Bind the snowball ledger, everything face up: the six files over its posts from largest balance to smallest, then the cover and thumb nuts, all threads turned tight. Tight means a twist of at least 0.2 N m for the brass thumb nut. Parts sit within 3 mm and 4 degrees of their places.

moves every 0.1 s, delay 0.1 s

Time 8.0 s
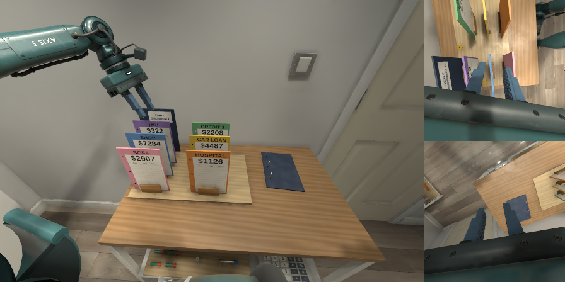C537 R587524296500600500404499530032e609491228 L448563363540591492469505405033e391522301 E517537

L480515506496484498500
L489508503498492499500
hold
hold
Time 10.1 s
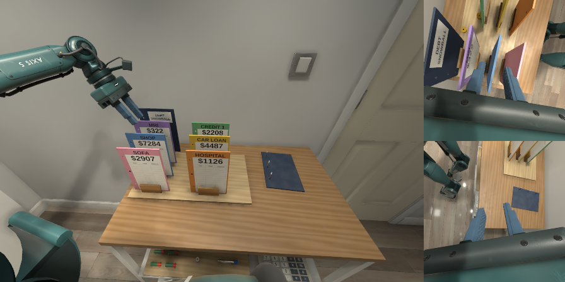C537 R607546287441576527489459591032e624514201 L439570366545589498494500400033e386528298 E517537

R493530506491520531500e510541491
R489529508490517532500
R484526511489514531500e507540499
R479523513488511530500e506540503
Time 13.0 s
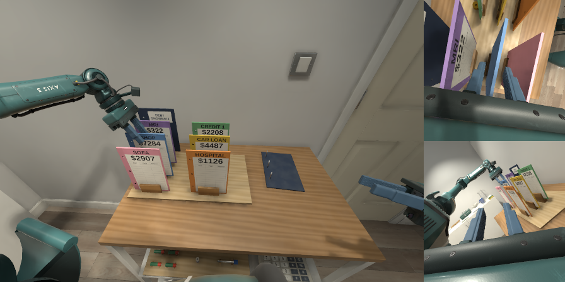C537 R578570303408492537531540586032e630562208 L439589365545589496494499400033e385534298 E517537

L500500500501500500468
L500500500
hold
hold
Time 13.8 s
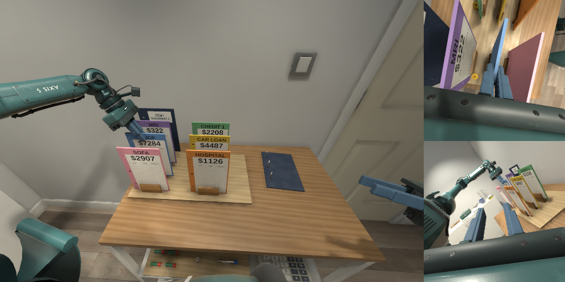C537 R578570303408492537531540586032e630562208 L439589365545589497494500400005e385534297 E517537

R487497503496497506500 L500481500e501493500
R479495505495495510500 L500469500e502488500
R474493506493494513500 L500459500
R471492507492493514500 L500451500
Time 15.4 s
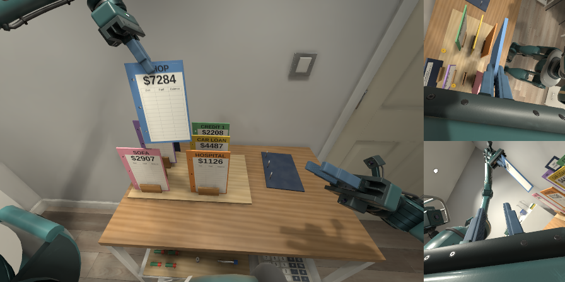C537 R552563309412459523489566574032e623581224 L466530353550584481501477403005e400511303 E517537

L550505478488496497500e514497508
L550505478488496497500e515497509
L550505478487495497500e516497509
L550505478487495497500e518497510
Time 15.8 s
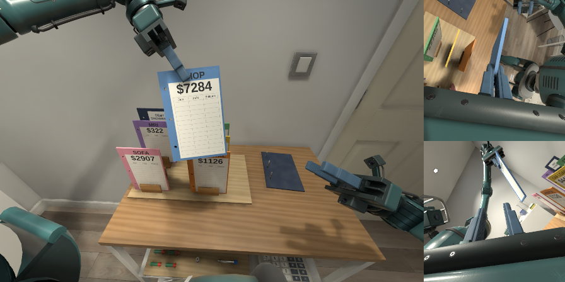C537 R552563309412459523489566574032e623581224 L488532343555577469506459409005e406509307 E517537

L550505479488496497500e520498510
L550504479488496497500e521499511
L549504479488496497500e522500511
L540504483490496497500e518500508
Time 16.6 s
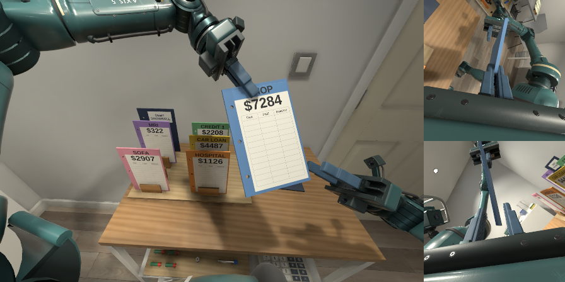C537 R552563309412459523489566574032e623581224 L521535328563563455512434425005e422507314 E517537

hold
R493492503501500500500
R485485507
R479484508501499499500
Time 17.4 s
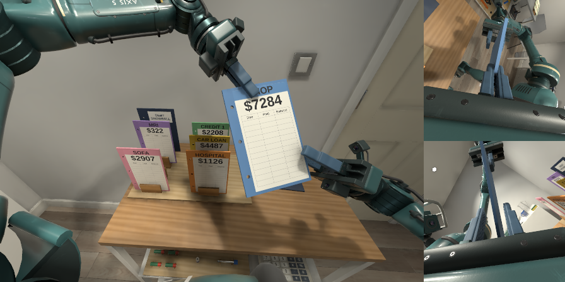C537 R541555313411459522488565575032e621583231 L521535329563563454512434426005e422508314 E517537

hold
hold
R501500500500500500468
hold
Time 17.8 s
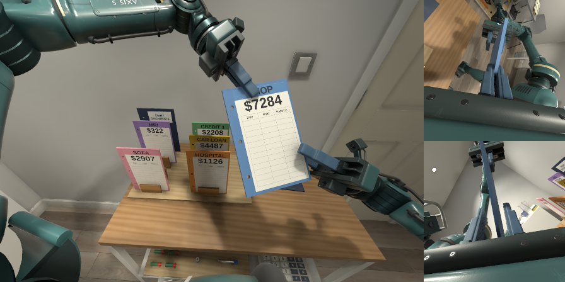C537 R540554313411459522488565575032e621583232 L521535329563563454512434426005e422508314 E517537

hold
hold
hold
hold
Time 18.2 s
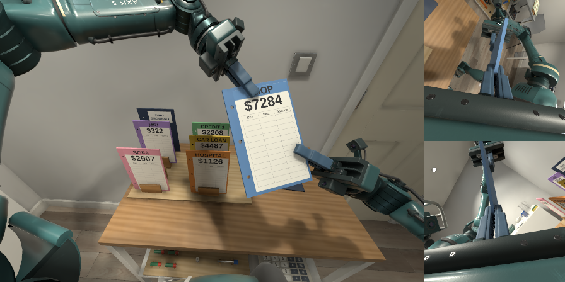C537 R540554313411459522488565575005e621583232 L521535328563562454511434426005e422508314 E517537

L500500500501500500514
hold
hold
hold
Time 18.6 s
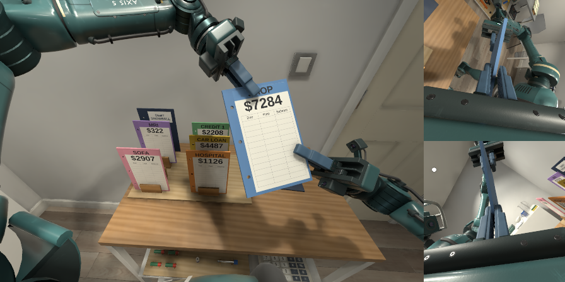C537 R540554313411459522489565575004e621583232 L521535329563562454511434426018e422508314 E517537

L498499501500500501514
L492492506
R501501501 L485486510500500500500
R505507507497502500500 L482483512
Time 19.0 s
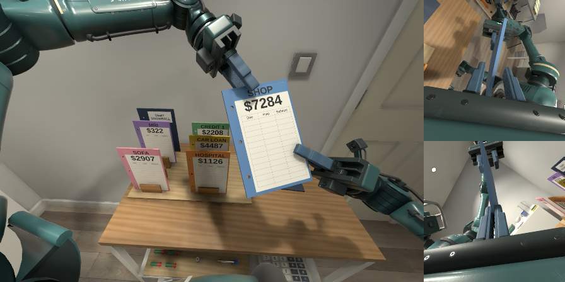C537 R540554313411459522489565575004e621583232 L518533330563563454512434426033e422507314 E517537

R511514514494504500500 L483485512
R520523522490506499500e503495499 L488498511503501501500
R525529529487507498500 L491513511507502502500
R528531531486508498500 L491526515511504502500
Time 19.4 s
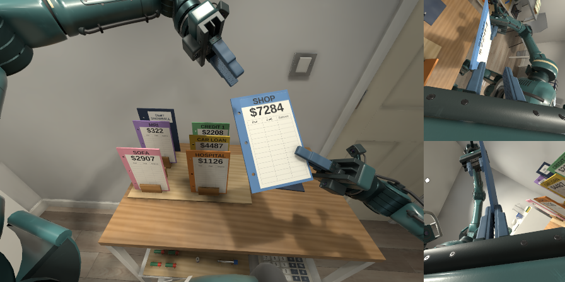C537 R547562321413464533495574567004e621582232 L512530336562565456511437423033e420507313 E517537

R527532531485508498500 L488534518514505503500e496504501
R527533531485508499500 L487538520515505503500e496504501
R528532531486509499500 L487537520515505503500
R528533531486509498500 L487538520515505504500
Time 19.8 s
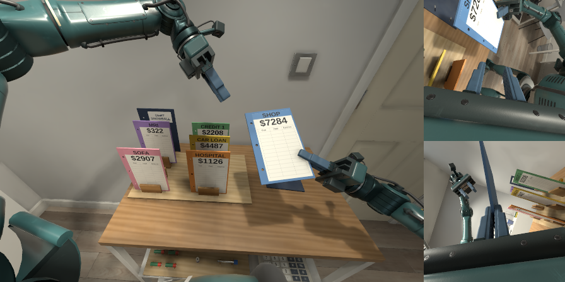C537 R559577335417476550504587549004e622581234 L507545344557575466507455411033e418510314 E517537

R528532530486508498500 L487537521516505504500
R528533530486508498500 L487537521515506503500
R528533530485508498500 L487536521515506503500
R528532529485508498500 L487536521515505503500e494506500
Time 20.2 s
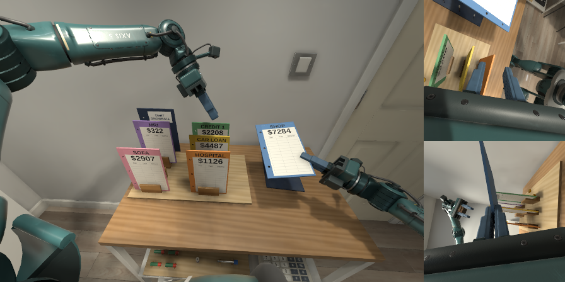C537 R572592348423491563511595528004e620580239 L501561353550584480500477403033e416514315 E517537

R528532529486508498500 L488534519515505503500
R527533528487508499500 L490527516512504503500
R524534527488508499500 L492520512509502502500
R518535522492506500500 L496510506505501501500
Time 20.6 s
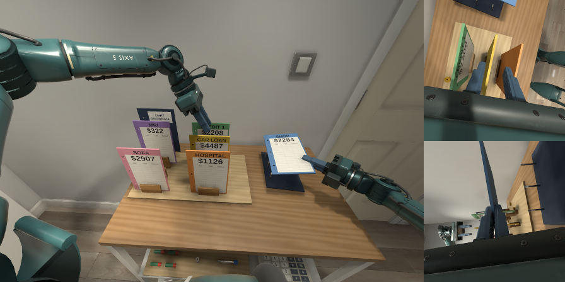C537 R584606361431507572515599505004e617579249 L496575361546589494494497400033e413517316 E517537

R511534517496503502500
R505527511499501503500
R502518507 L500500500
R501510503500501501500
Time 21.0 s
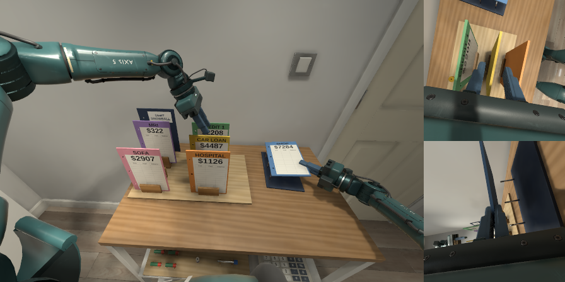C537 R588620368434510574513599498004e606583260 L495577361545589497494499400033e413518315 E517537

hold
R500500500
hold
R500500500 L500501500
R500503500501499501500 L500506500
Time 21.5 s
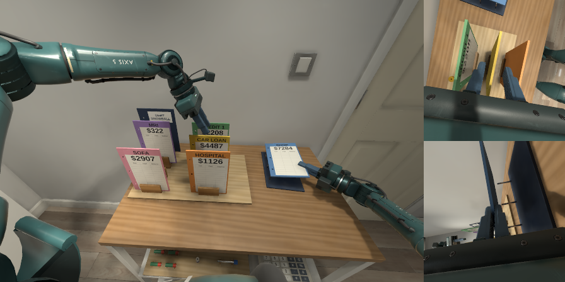C537 R588621369434510575512599498004e603584262 L496577361545589497494499400033e413518316 E517537

R499506499502498502500 L500512500
R499506500 L500520500
R500504500 L500524499
R500504500 L500521499
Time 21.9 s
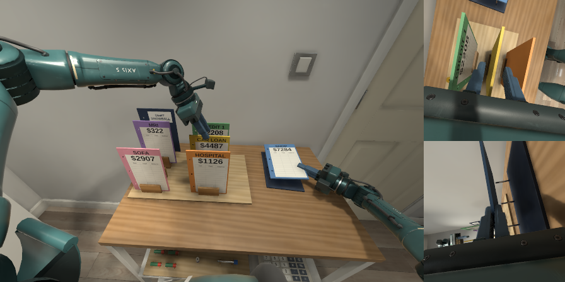C537 R588624369433507574511599500004e599585266 L496584361545589497494499400033e413520316 E517537

R500505499 L500515499
R499506500500500499500 L499508499
R500506500500500497500 L499503500
R499505500499500495500 L500500500
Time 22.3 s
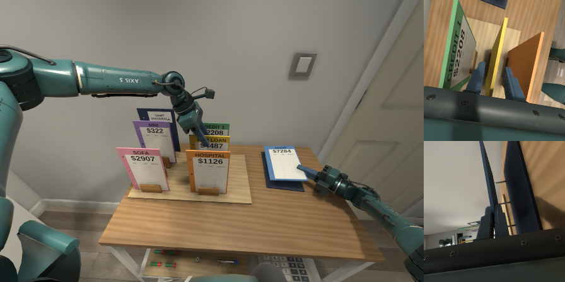C537 R588626368433508574512599500004e596586268 L495589361545589497494499400033e413523317 E517537

R499504500499500494500
R499504500499500493500
R498503500499500493500
R499503499500500494500
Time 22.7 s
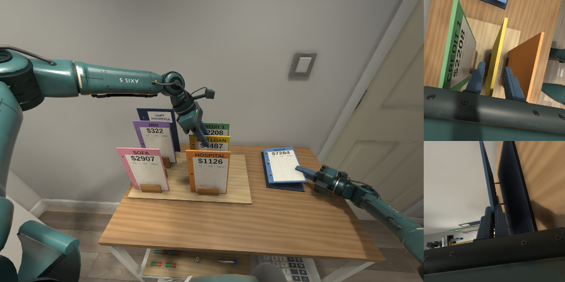C537 R587628369434517574522597498004e599585266 L495589361545589497494499400033e413523317 E517537

R499503499500500495500
R499502500500500496500
hold
hold
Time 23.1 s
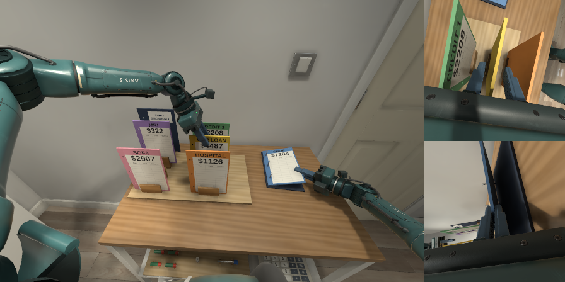C537 R587630369436522574529596497004e602585263 L495589361545589497494499400033e413523317 E517537

R500500498
R500500496
R500500496
R500500496
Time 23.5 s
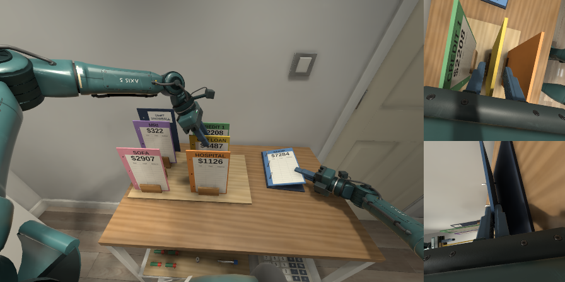C537 R587630368436521574529596498004e603585262 L495589361545589497494499400033e413523317 E517537

hold
hold
hold
R500499499500500501540 L500500500500500500468
R500499499500500500540
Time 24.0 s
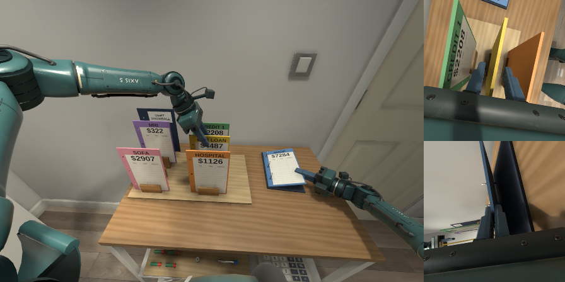C537 R587630367436521574529596497004e604585261 L495589361545589497494499400033e413523317 E517537

R500499500500500500540
R500500500500500500533
hold
hold
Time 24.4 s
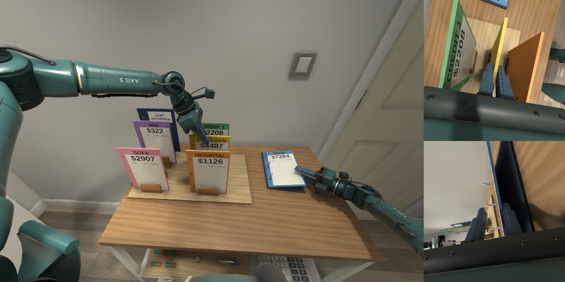C537 R587629367436521574529596497034e605585261 L495589361545589497494499400005e413523317 E517537

hold
hold
R501500499 L500499500
R504500495 L500491500
R509500490 L500480500e501490497
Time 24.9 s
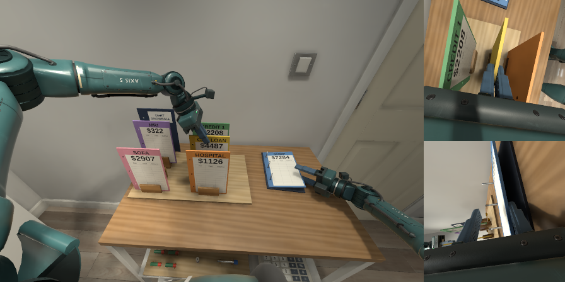C537 R587630367436521574529596497049e605585261 L495589361545589497494499400005e413523317 E517537

R514499484 L500467500e501485495
R516497479501499500500 L500458500e501484494
R509485474503497501500 L500451500e502483494
R499471471507495503483e525490467 L500448500e504482494
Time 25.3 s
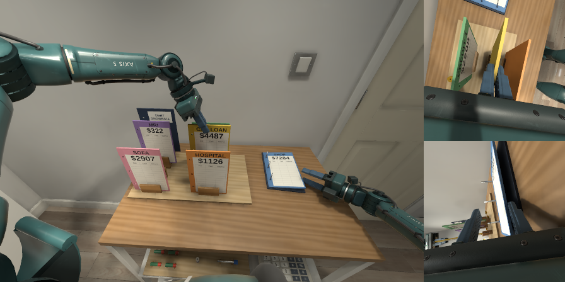C537 R592629360436521574529596498049e610585254 L495576361545589496494499400005e413517315 E517537

R486463470511493504500 L500447500e506482494
R475461471514491504500 L500448500e508483495
R471459472515491504500 L501448499499500500500e510483495
R471459471515491505500 L503449496497499499500e513483495
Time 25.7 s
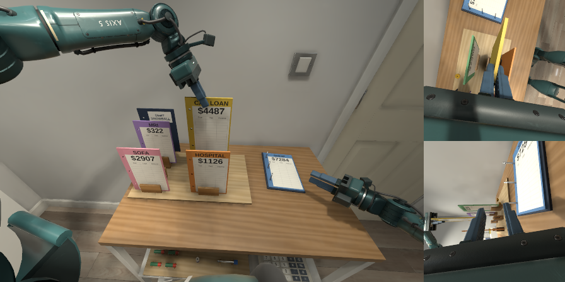C537 R587614347428507569524596515032e619581240 L495553361545589496494499400005e415509312 E517537

R471458471515490505500 L509454488493497498500e514484496
R471458471515490505500 L515462481489496497500
R472459471515490505500 L518479476486495497500
R472460470515490504500 L520495474484494497500
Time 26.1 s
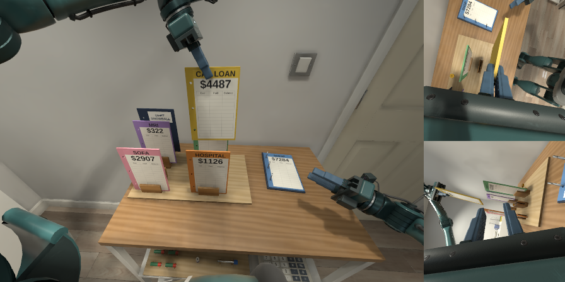C537 R574595334419487558514591540032e623580230 L499532357547587489497489401005e421503311 E517537

R472459470515490504500 L521503473483494496500
R472460470516490505500 L521505473483495496500
R473460470516491505500 L521505473484494496500
R474461471514491505500 L521506473483494496500e499504502
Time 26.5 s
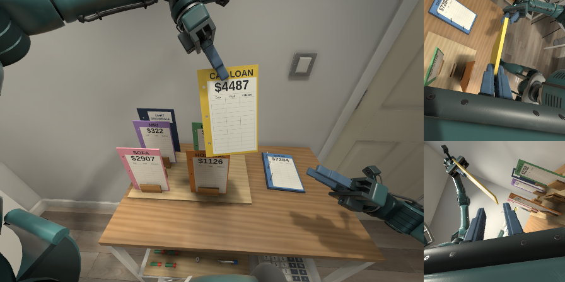C537 R562577320413470540501579561032e624580225 L508532344554580472505464407005e423504312 E517537

R479468476511492504500 L520505473483494496500
R485478483509494502500e501497502 L520505475484495497500
R492489491505497501500 L517504480487496497500
L512503486491497498500
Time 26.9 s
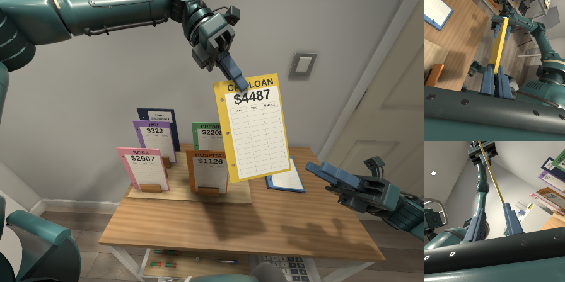C537 R553564310412460524489567574032e624579225 L518534333561568458510441420005e422506314 E517537

R500500500 L505501493495498499500
L501500497
hold
hold
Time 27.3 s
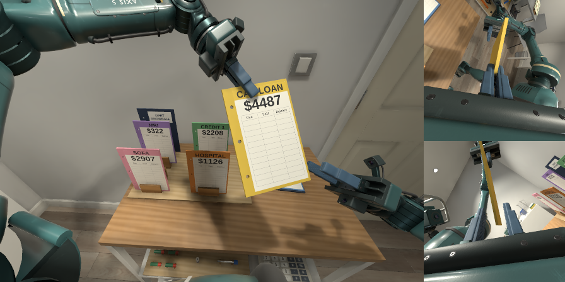C537 R552563309412459523489566574032e624579225 L521535328563563454512434426005e422508314 E517537

R493493503
R484485506501500500500
R479483507
R477486506
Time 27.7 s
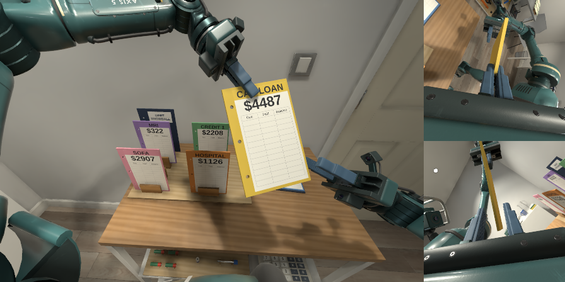C537 R549559310412459523488565575032e624580227 L521535328563563454512434426005e422508314 E517537

R481490505
R487493503
R493497502
hold
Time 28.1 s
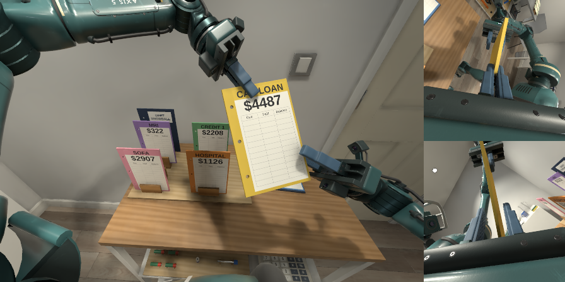C537 R541555312412459522488565575032e622581232 L521535328563563454512434425005e422507314 E517537

hold
R500500499500500500468
hold
hold
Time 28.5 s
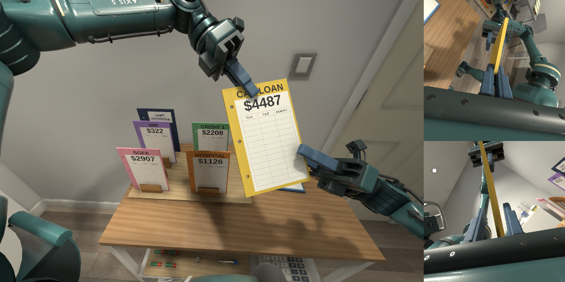C537 R540554313412459522489565575028e622581232 L521535328563563454512434425005e422507314 E517537

hold
hold
hold
L500500501500500500514
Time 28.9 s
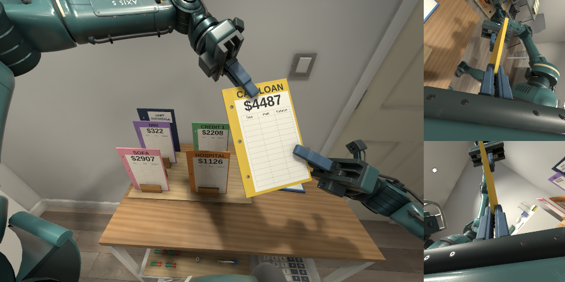C537 R540554312412459522488565575005e622581232 L521535328563562454511434426005e422508314 E517537

hold
hold
R500499500
L499499500501499500514
